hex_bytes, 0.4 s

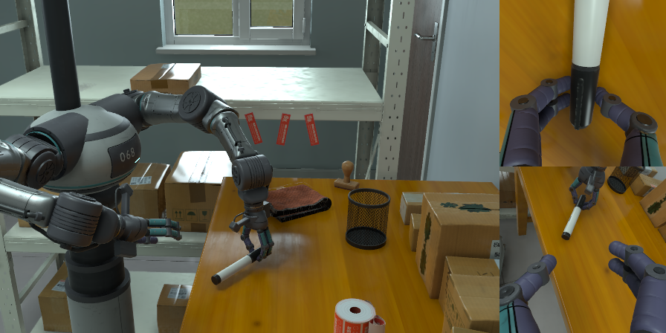R -140 426 773, 59 51 63, 80 -48 -36, 40, tips 0 -26 96, 8 25 97, -8 25 97. L 12 562 947, 6 100 -4, -72 7 69, 13, tips 0 13 96, 8 -12 97, -8 -12 97. Camera 589, 0 37 93, 100 0 0

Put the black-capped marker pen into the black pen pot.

80080080080080080085F8008008008008008008008008007337725579335E799FFFF800800800800800800800800800
